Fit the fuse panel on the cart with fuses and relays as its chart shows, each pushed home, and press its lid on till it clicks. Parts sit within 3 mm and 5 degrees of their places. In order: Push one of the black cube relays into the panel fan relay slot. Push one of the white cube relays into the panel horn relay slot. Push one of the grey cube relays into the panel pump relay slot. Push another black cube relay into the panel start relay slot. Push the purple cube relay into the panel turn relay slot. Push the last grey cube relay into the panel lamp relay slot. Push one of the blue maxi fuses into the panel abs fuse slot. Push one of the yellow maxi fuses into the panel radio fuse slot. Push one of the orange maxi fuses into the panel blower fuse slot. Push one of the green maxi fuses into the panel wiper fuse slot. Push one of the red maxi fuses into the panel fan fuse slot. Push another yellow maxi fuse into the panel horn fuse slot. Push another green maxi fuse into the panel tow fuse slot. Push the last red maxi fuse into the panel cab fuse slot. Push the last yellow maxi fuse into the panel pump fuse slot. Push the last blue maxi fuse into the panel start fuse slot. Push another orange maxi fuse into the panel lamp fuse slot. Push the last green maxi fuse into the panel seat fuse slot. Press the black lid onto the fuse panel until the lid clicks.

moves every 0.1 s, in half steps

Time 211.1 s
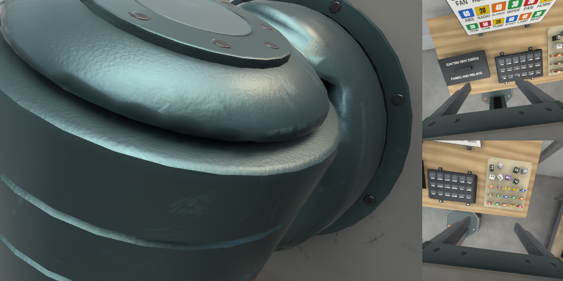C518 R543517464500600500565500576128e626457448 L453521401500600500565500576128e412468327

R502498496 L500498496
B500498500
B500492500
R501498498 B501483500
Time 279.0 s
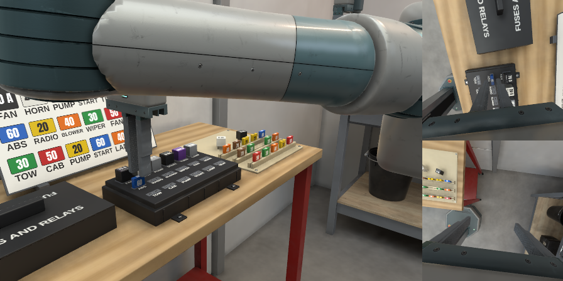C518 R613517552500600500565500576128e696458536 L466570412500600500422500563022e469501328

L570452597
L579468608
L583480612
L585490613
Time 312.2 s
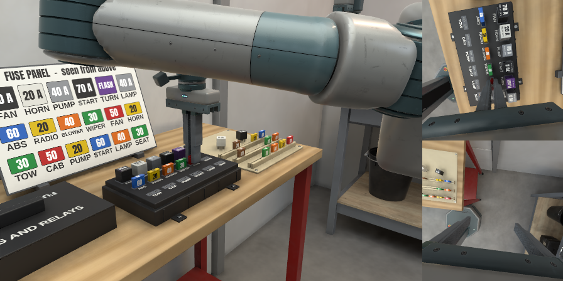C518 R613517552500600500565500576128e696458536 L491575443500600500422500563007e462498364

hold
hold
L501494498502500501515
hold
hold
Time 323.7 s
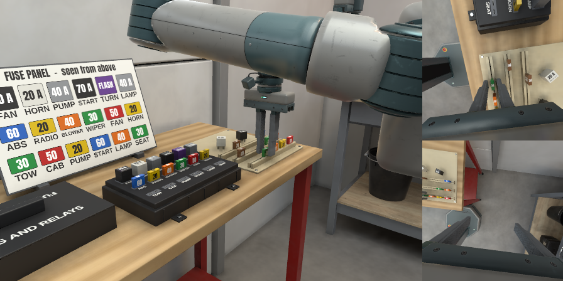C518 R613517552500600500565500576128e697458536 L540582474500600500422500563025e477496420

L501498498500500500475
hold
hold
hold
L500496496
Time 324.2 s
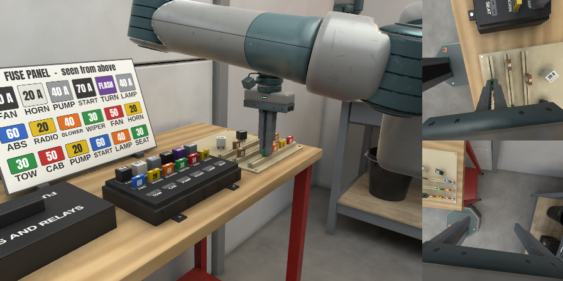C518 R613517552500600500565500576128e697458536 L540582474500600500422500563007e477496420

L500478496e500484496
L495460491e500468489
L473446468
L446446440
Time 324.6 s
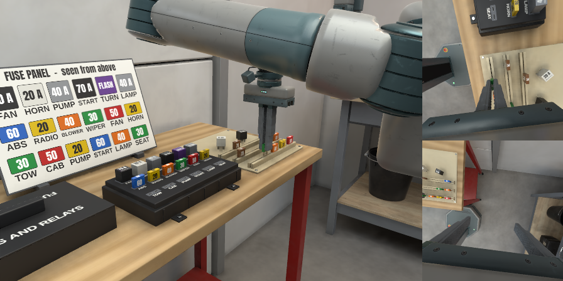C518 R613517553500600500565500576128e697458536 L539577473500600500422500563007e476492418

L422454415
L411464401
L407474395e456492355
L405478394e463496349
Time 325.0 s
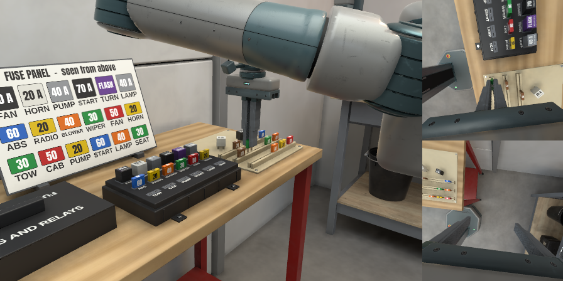C518 R613517552500600500565500576128e697458536 L525570458500600501422500563007e468489396

L407482395e470502346
L407482395e480508344
L405486394e489514344
L403488393e499516342
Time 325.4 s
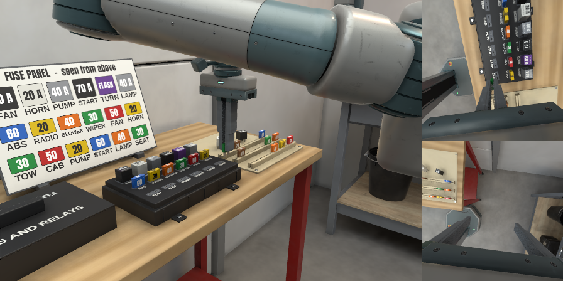C518 R613517552500600500565500576128e697458536 L509567441500600500422500563007e464490369

L405490394e507520343
L405492394e516524347
L404492396e524528355
L404496396e530530364
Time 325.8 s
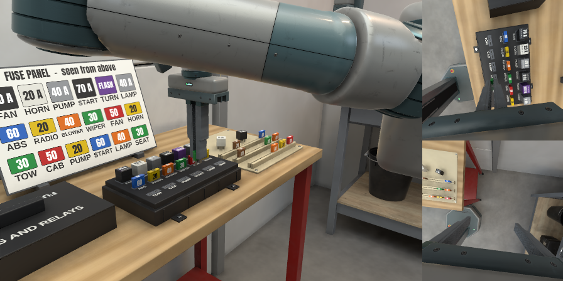C518 R613517552500600500565500576128e697458536 L493566424501600500422500563007e466494343

L409500400e534532375
L417506406e536530391
L431512420
L445516438
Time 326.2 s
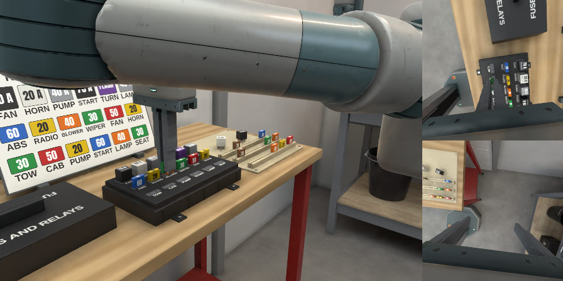C518 R613517552500600500565500576128e697458536 L480567410501600500422500563007e472499323

L465522460
L482524481
L496518494
hold
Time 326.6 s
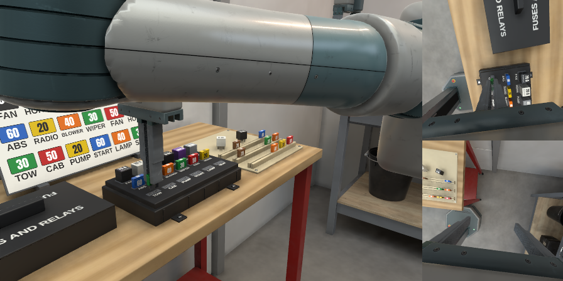C518 R613517552500600500565500576128e696458536 L474571403500600500422500563007e474502318

hold
hold
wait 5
L502502501
L502508501
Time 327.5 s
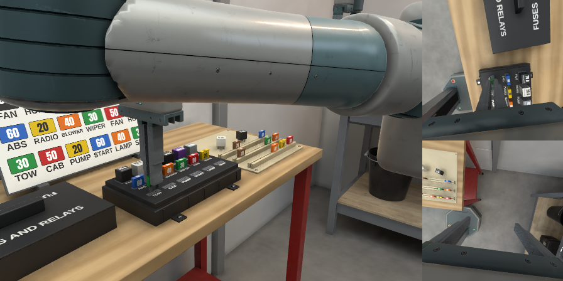C518 R613517552500600500565500576128e696458536 L474571403500600500422500563007e474502318

L503516499
L501524498
L501528498
L501534498
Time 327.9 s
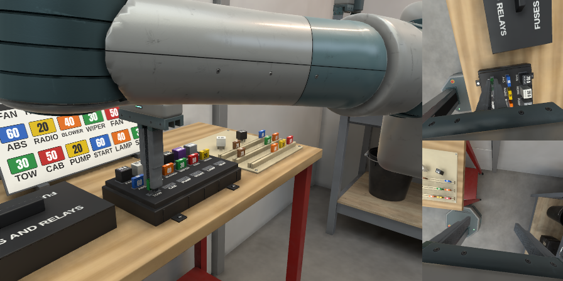C518 R613517552500600500565500576128e696458537 L474574403499600500422500563007e474503318

L503536499
L503536499
L503532499
L503528499
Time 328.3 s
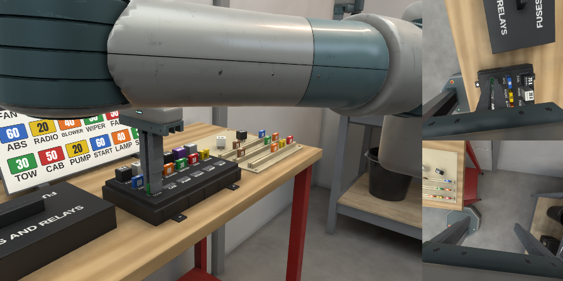C518 R614517552500600500565500576128e696458537 L474575403499600500422499563007e473504318

L503514499
L503498499
L504496500
hold
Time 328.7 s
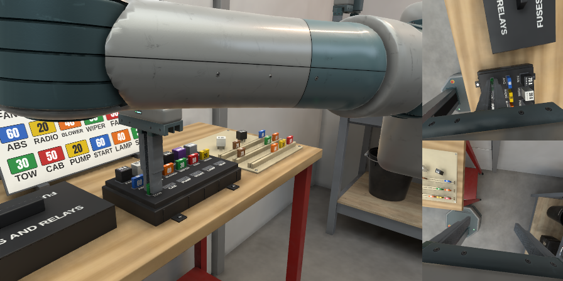C518 R613517552500600500565500576128e696458537 L474576403500600499422500563007e473504319

hold
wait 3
L503498499
hold
hold
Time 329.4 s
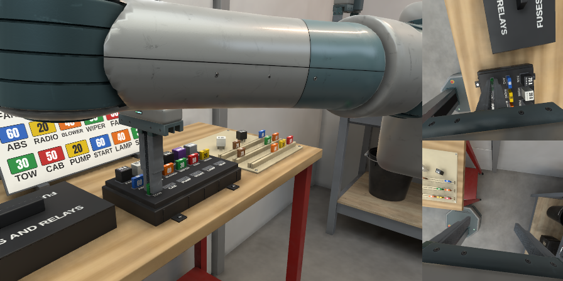C518 R613517552500600500565500576128e696458536 L474576403500600500422500563007e474504318

hold
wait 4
L503498499500500500515
hold
hold
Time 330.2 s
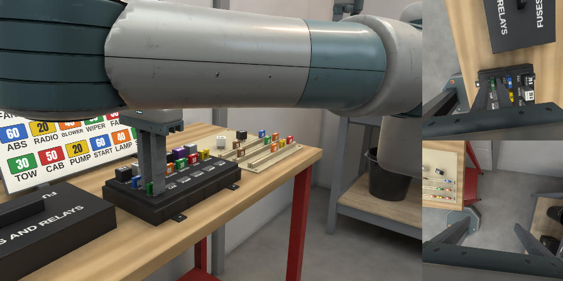C518 R613517552500600500565500576128e696458536 L474575403500600500422500563022e474504318

hold
L501494498
L502476501
L509454509
L532438532
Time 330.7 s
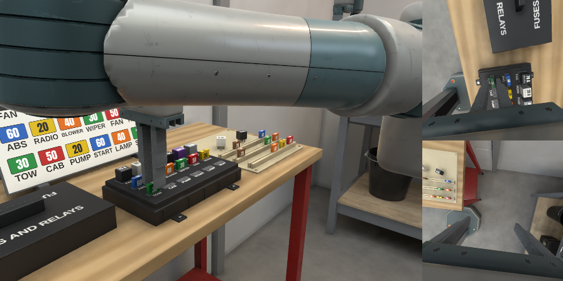C518 R613517552500600500565500576128e696458536 L474571404500600500422500563022e473503319

L555434558500500500503
L577446583e465454598
L588462597e462452614
L592476603e465452631
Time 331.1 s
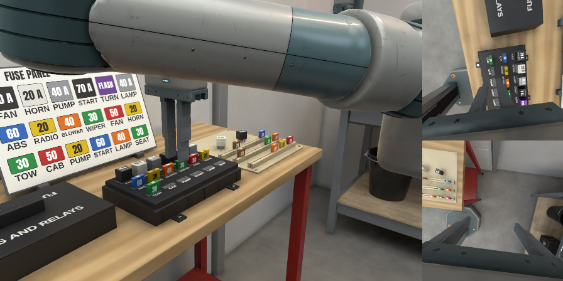C518 R613517552500600500565500576128e696458536 L486563417500600500422500563025e469496332

L596484604e470458640
L596490603e477464648
L596494603e486466652
L596498603
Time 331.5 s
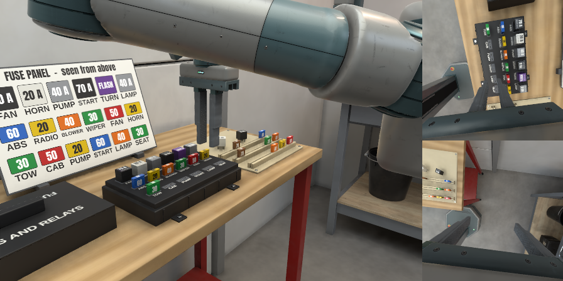C518 R613517552500600500565500576128e696458536 L502561435499600499422500563025e464489357

L596500604
L596502604
L596506604e521486654
L596508603e530488652
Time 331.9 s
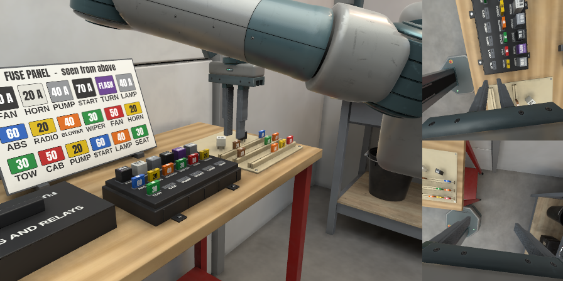C518 R613517552500600500565500576128e696458536 L518562453500600499422500563025e466485383

L595508602e539490647
L595510602e547496644
L595512602e554500638
L595514602
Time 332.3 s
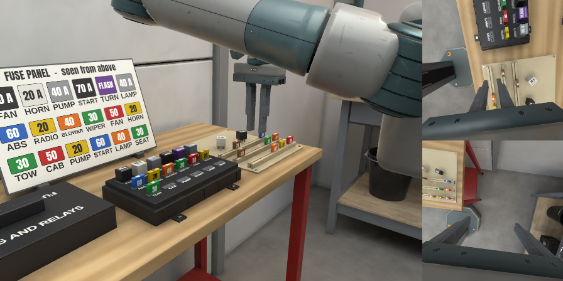C518 R613517552500600500565500576128e697458536 L534564471500600499422500563025e474484408

L595516602
L595516602
L593518601
L588520597
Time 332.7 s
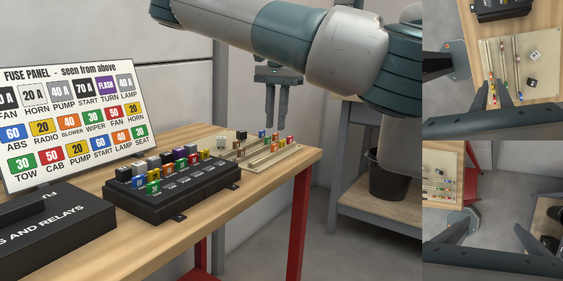C518 R613517552500600500565500576128e696458536 L549567488500600499422501563025e486485430

L581524587
L568524572
L553524557e556516560
L534524537
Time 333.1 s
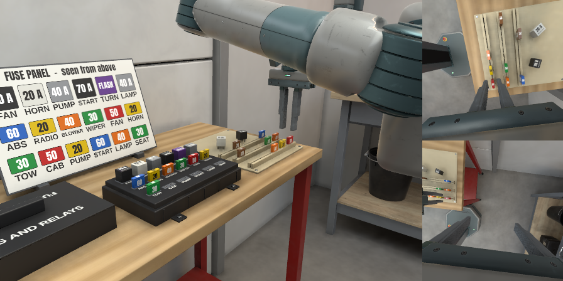C518 R613517553500600500565500576128e696458536 L561571500500600499422501563025e497489444

L520522520
L508516506
L504506502
hold
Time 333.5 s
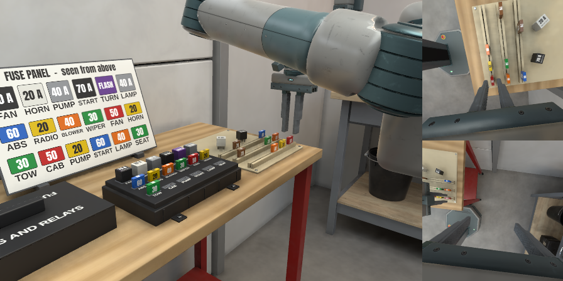C518 R613517552500600500565500576128e696458536 L562574502500600499422500563025e500491447

hold
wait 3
L498498495
hold
hold
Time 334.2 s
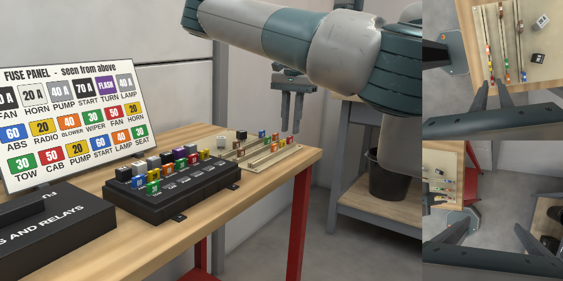C518 R613517552500600500565500576128e696458536 L562574502500600500422500563025e500490447

hold
L499500497
L500516496
L500534496
L500542496
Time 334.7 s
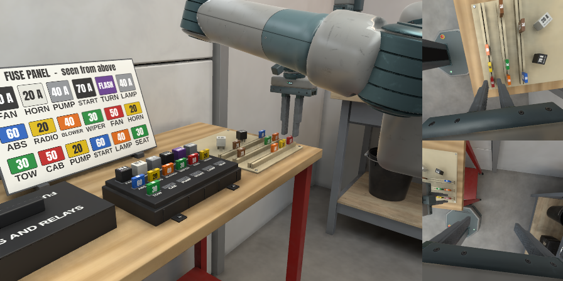C518 R613517552500600500565500576128e696458536 L562577502500600500422500563025e499492447

L500538496
L500524496
hold
hold
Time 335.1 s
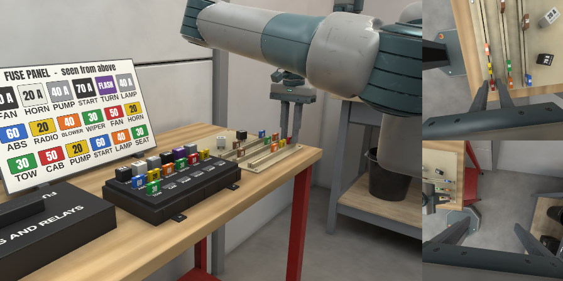C518 R613517552500600500565500576128e696458536 L562581502500600500422500563025e499495448

L501500498502498501475
L501498498
hold
L502498496500500500500
L502496496
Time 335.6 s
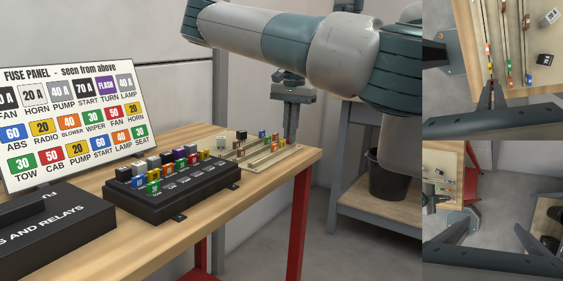C518 R613517552500600500565500576128e696458536 L562582502500600500422500562007e499495448

L500480496
L498458495
L482432481
L467416461
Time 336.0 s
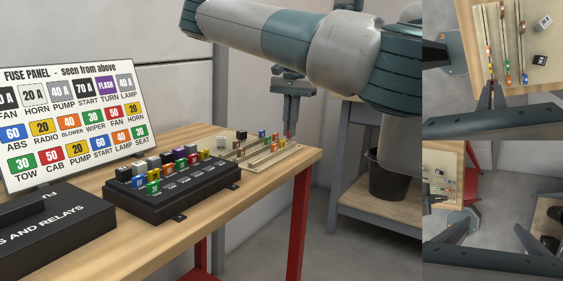C518 R613517553500600500565500576128e696458536 L561575501500600500422500562007e499492446

L445420436
L430432418
L417452406
L412464399
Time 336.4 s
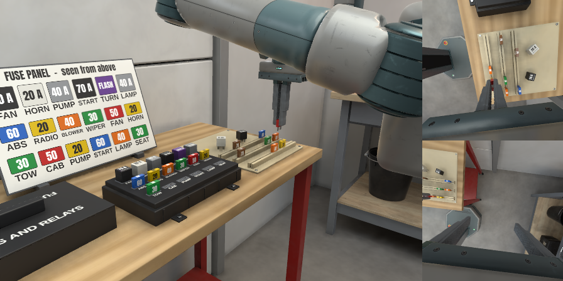C518 R613517552500600500565500576128e696458536 L551565490500600501422499562007e488484433

L411476396e426484386
L411482396
L411488396
L411490396
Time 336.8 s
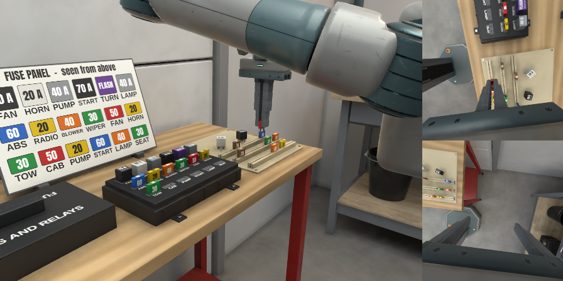C518 R613517552500600500565500576128e697458536 L536561473500600501422500562007e476482413

L409494395
L409496395e452510362
L409498395e460512359
L411500396e468516356
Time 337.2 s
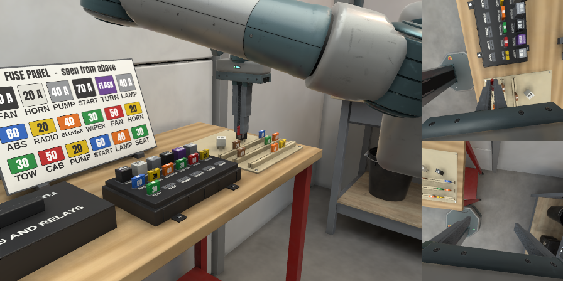C518 R613517552500600500565500576128e697458536 L521561456500600501422500562007e467484390

L411502396e475524355
L411506396e484526355
L408508397e491530354
L410510398e499534355
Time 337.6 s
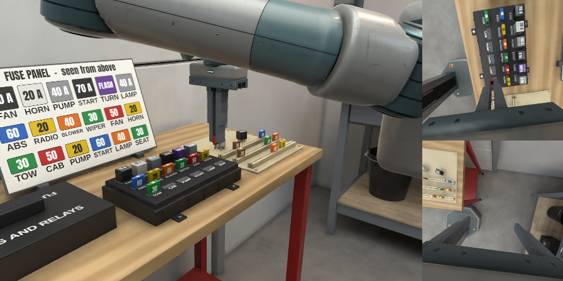C518 R613517552500600500565500576128e697458536 L505561439500600501422500562007e464488365

L410512398e509534359
L412516399
L416518403
L424520411500502500500
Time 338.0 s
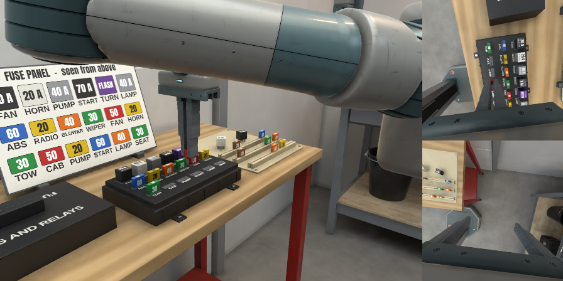C518 R613517552500600500565500576128e697458536 L489564421500600501422500562007e466495341

L437524426
L449526442
L471528463
L484526482
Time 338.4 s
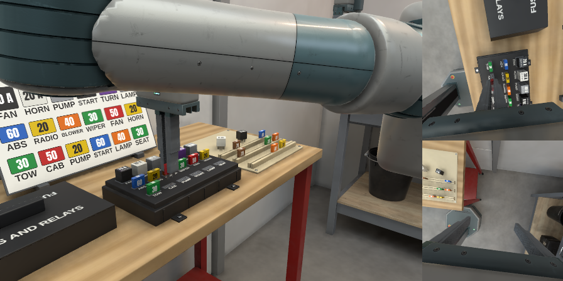C518 R613517552500600500565500576128e697458536 L481569412501600501422500563007e470500327

hold
L501508498499500502500
hold
hold
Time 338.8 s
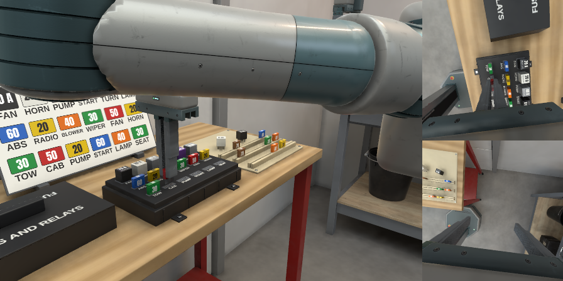C518 R613517552500600500565500576128e696458536 L480571411500600500422500563007e470501327

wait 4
L502500501
hold
hold
hold
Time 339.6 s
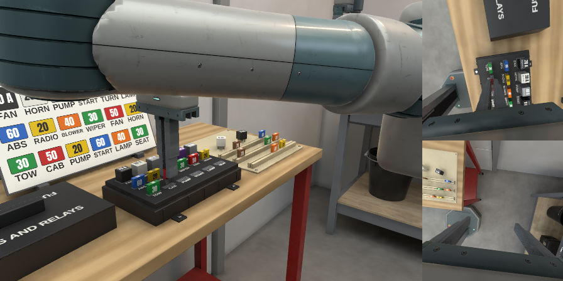C518 R613517552500600500565500576128e696458536 L480571412500600500422500563007e470501327

L499500497
L498502495
L498504495
L500506496
L501512498
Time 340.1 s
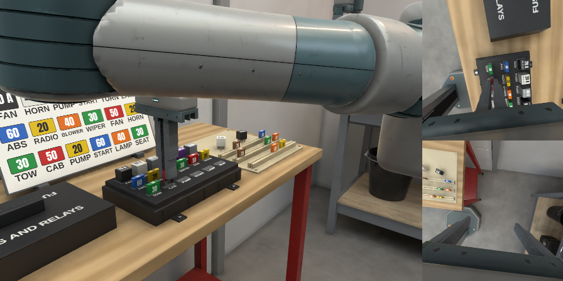C518 R613517552500600500565500576128e696458536 L480572411500600500422500563007e470502327

L503520499e498502504
L503526499
L503530499
L503532499
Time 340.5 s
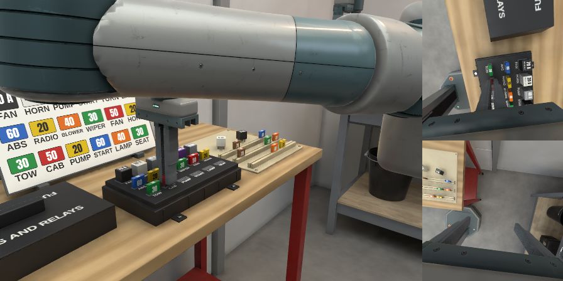C518 R613517552500600500565500576128e696458536 L480575411499600500422499563007e470502327

L503534499
L503530499
L503528499
L503512499
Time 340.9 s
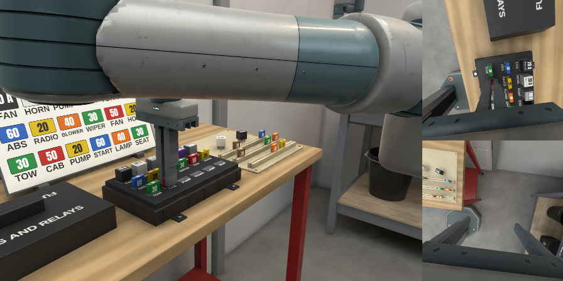C518 R614517552500600500565500576128e696458537 L480575411499600500422499563007e470503327

L503498499
L503496499
hold
hold
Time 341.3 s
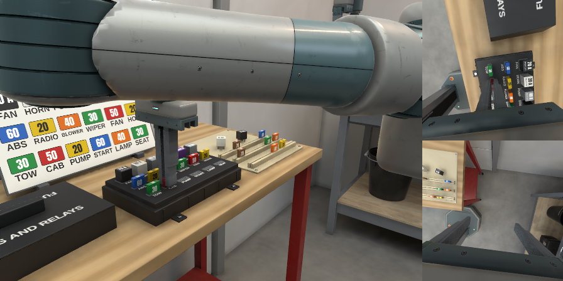C518 R613517552500600500565500576128e696458536 L480575411500600500422500563007e470503327

hold
hold
hold
L503494499501500498515
hold
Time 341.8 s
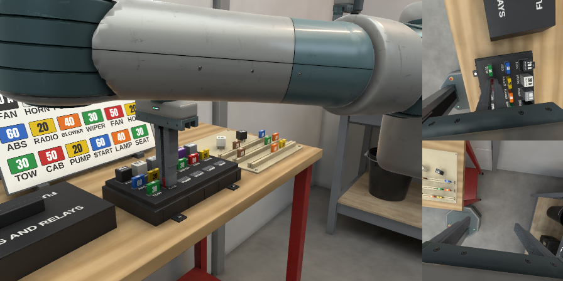C518 R613517552500600500565500576128e696458536 L480575411500600500422500563013e470503327

hold
hold
L500490500
L502470501
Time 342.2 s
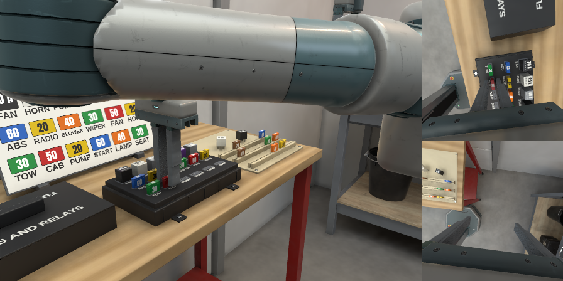C518 R613517552500600500565500576128e697458536 L480575411501600500422500563022e470503326

L515448516
L540434542e485458553
L565436569499500502503e475448590
L585450589e471446618
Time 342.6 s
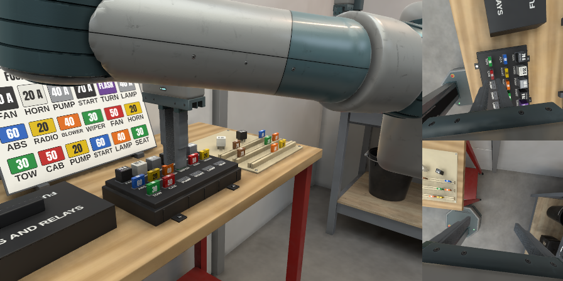C518 R613517552500600500565500576128e696458536 L485565417500600501422500563022e468497333

L594468599e473454639
L596482603e479460649
L598490603e487464654
L598496603e496470656
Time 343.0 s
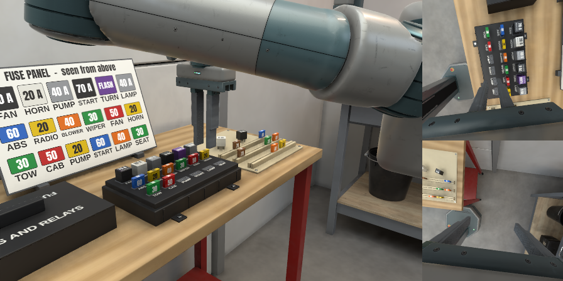C518 R613517552500600500565500576128e696458536 L500561434499600500422500563025e464489357

L598500603e506476658
L600504604e513482657
L600508604e522488657
L598510603e531492654
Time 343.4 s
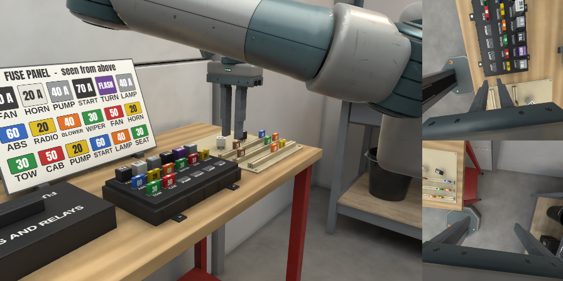C518 R613517552500600500565500576128e696458536 L515562449499600499422500563025e466485385

L598512603e540496650
L597514601e549500645
L597516601e557506642
L597520601e562510635
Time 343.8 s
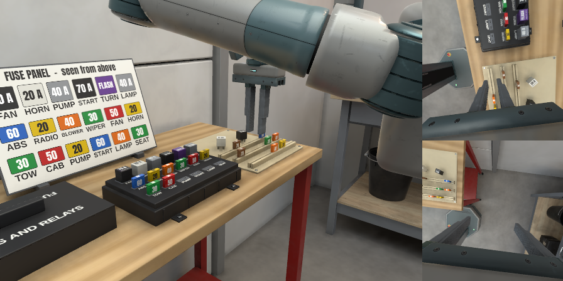C518 R613517552500600500565500576128e697458536 L533564469500600499422500563025e474484410

L594522599503502499500e566512626
L589524595
L579526584
L565528569
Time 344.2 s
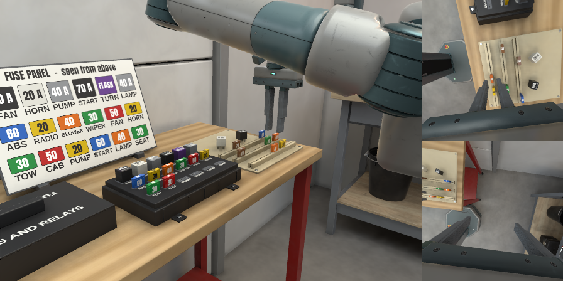C518 R613517553500600500565500576128e696458536 L548568486500600499423500563025e486486430

L549528548
L529526528
L514520513
hold
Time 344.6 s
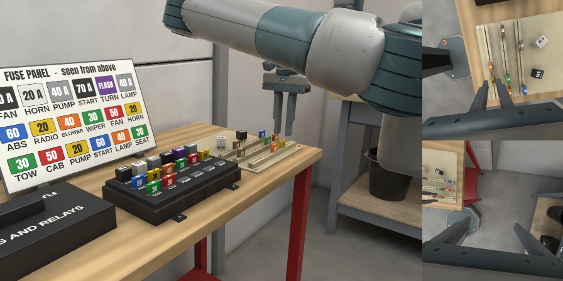C518 R613517552500600500565500576128e696458536 L554573492500600500423500563025e491490438

hold
L501500498
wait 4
L500498496
hold
hold
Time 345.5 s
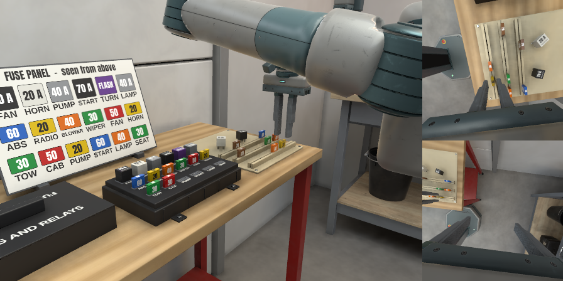C518 R613517552500600500565500576128e696458536 L555574493500600500423500563025e491491438

hold
L501516498
L501534498500498500500
L501544498
